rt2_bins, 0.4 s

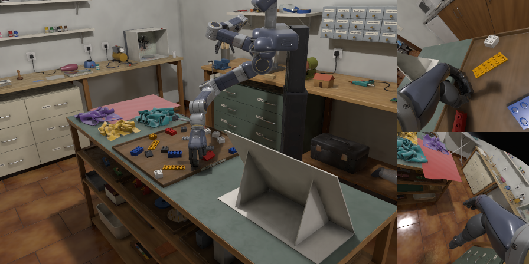R 303 -499 310, 0 0 -100, 100 0 0, 96, tips 15 -12 123, 21 106 124, 4 106 125, -13 107 122, -28 104 102. L 381 600 28, 0 0 -100, 4 -100 0, 27, tips 15 -25 124, 24 -66 126, 7 -67 125, -10 -40 64, -21 -39 58. Base. Camera 171 1853 707, 14 -91 -39, -99 -13 -5

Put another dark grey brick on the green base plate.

0 128 128 128 128 128 128 0 128 128 128 128 128 128 128 128 128 128 128 128 128 128 128 101 132 160 128 129 131 226 128 125 127 128 132 127 128 132 127 128 128 125 128 127 126 128 128 128
